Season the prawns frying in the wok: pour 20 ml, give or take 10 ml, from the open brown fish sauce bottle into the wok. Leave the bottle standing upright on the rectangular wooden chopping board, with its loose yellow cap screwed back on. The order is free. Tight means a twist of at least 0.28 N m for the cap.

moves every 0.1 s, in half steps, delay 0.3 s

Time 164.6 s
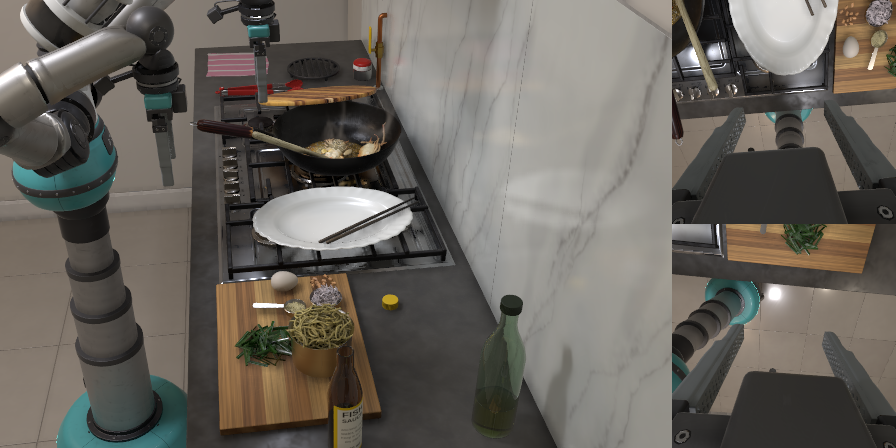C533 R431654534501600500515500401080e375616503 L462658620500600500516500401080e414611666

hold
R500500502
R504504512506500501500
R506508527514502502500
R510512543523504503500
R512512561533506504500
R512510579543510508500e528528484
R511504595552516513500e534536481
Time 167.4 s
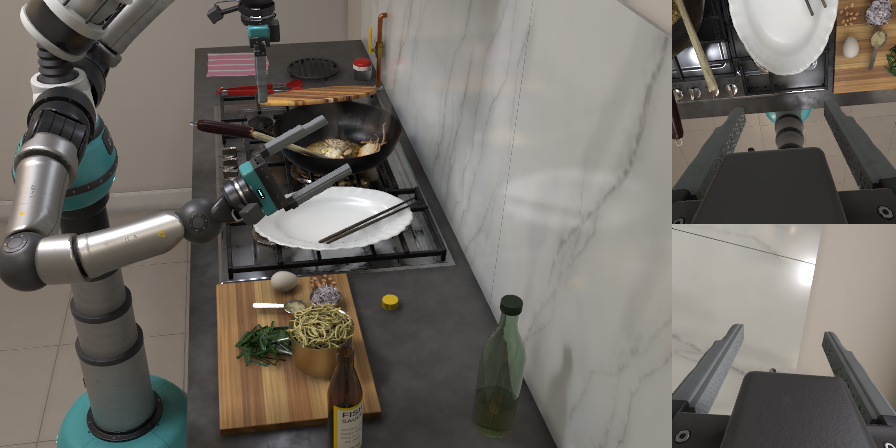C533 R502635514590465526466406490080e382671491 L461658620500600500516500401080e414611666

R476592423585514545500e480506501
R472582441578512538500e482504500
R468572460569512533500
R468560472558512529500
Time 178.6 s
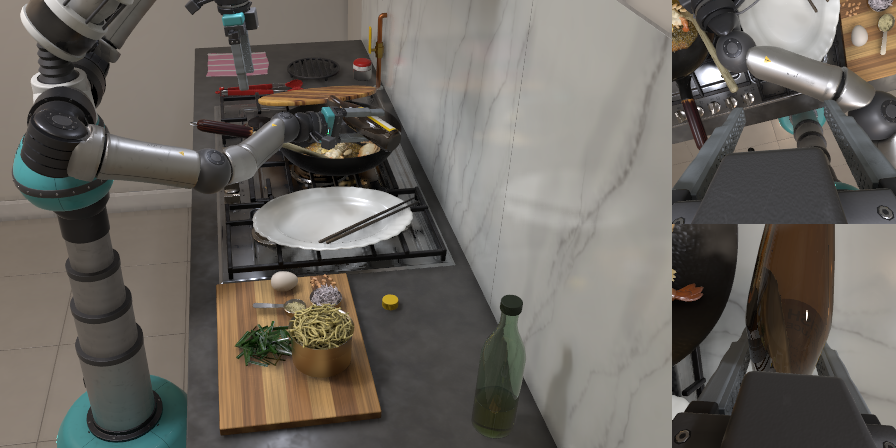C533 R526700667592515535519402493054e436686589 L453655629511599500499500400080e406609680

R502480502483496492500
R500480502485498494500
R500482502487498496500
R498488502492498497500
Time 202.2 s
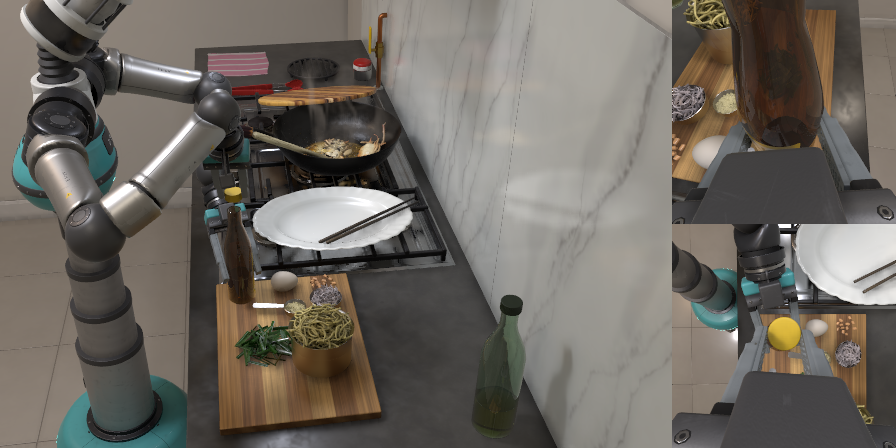C533 R450686565498590543600500505033e408662499 L453730560531556423407500463054e427680671

R500524500
R500520500
hold
R500518498496500503500
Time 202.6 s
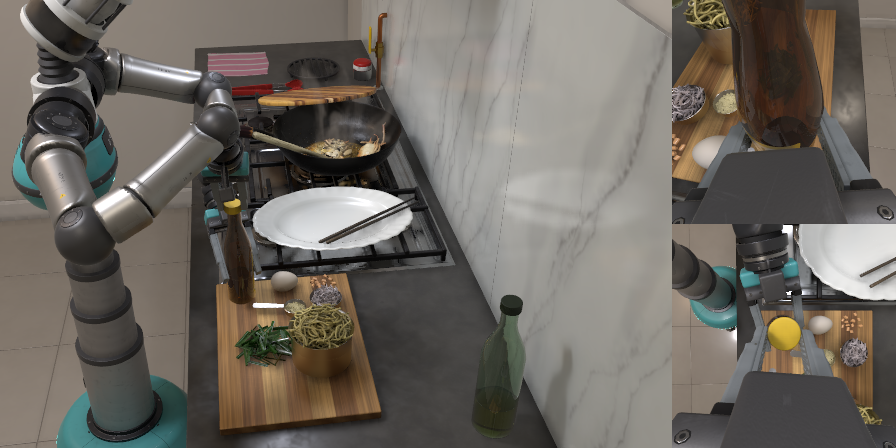C533 R450691564498590543600500505033e405662497 L453730560531556423407499463054e427680671

hold
hold
hold
hold
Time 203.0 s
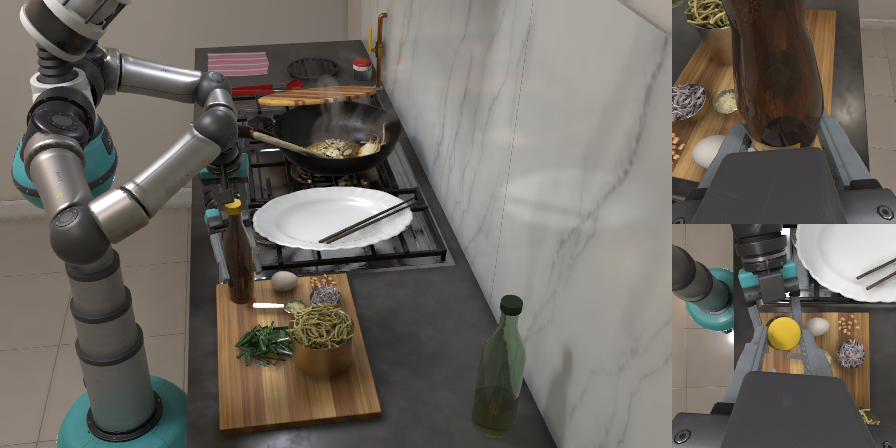C533 R450692564499590545600498505033e403662496 L453730560531556423407499463054e427680671

hold
hold
hold
hold
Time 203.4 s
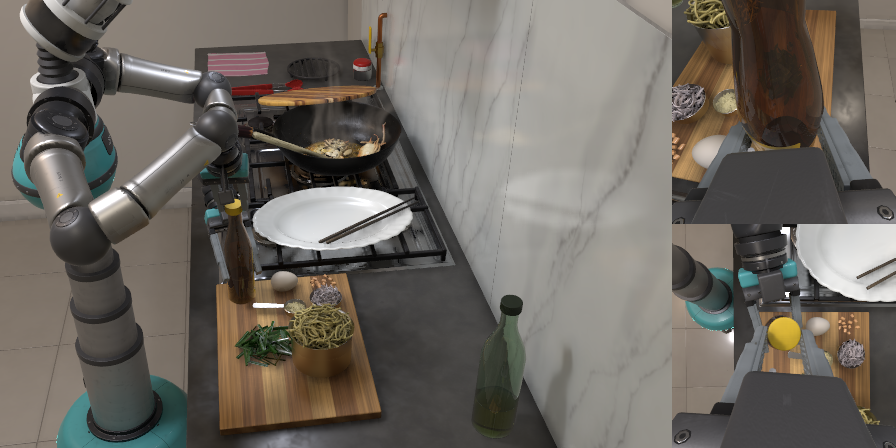C533 R450692564499590544600498505033e403662496 L453730560531556423407499463054e427680671

hold
hold
hold
hold
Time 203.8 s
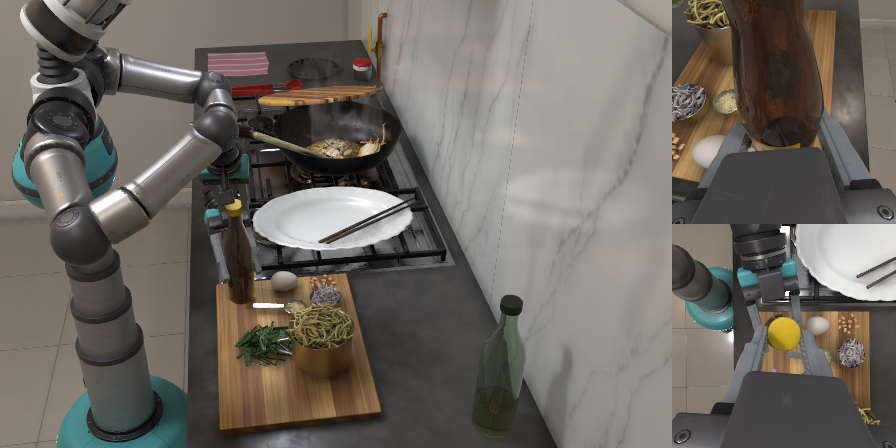C533 R450692564499590544600499505033e403662496 L453730560531556423407499463054e427680671

hold
R498510500
hold
hold
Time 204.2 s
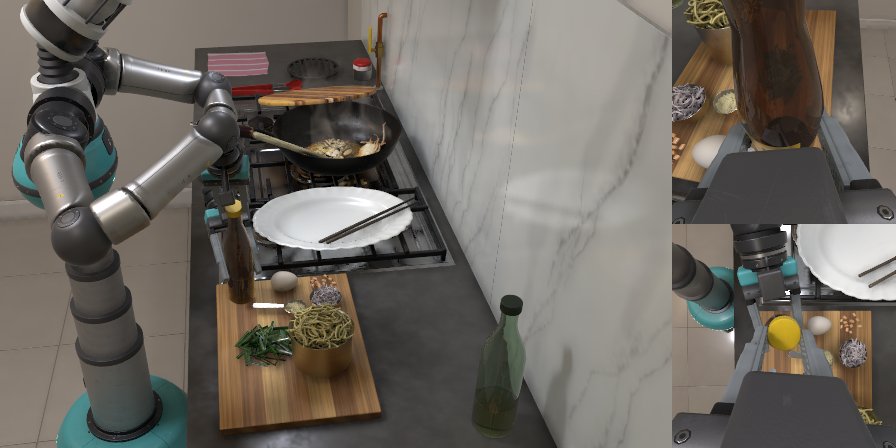C533 R450693564499590544600499505033e404662496 L453730560531556423407499463054e427680671

hold
hold
hold
hold
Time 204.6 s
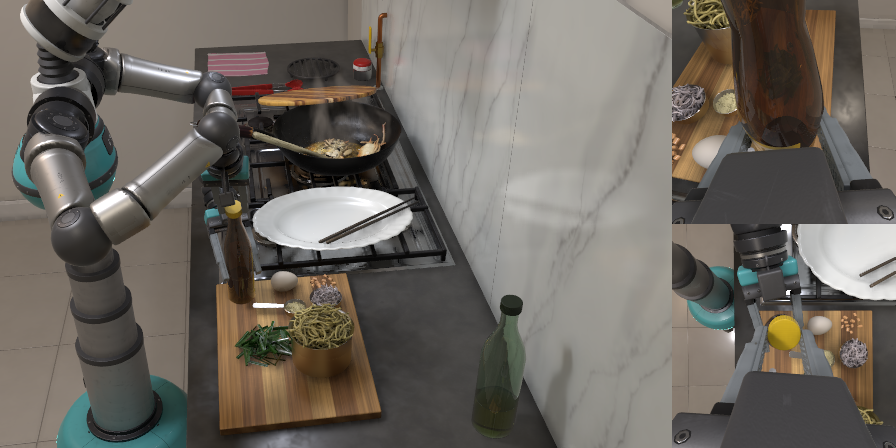C533 R450693564498590544600500505032e404662496 L453730560531556423407500463054e427680671

hold
hold
hold
hold
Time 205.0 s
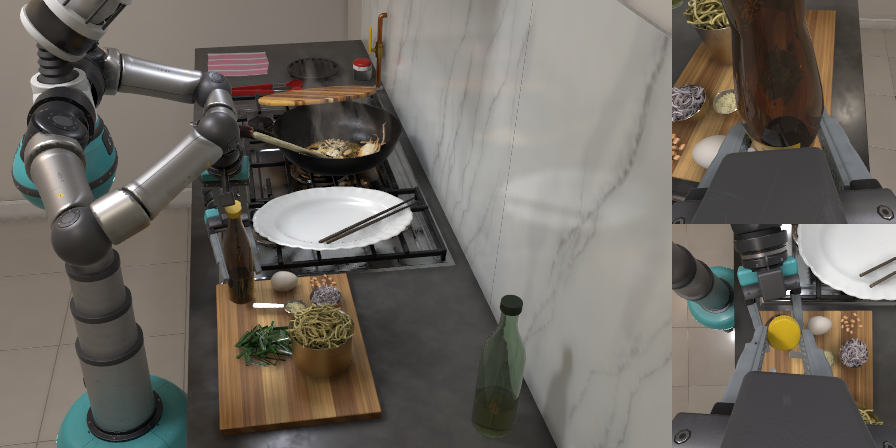C533 R450693564498590544600500505032e404662496 L453730560531556423407500463054e427680671

hold
hold
hold
hold
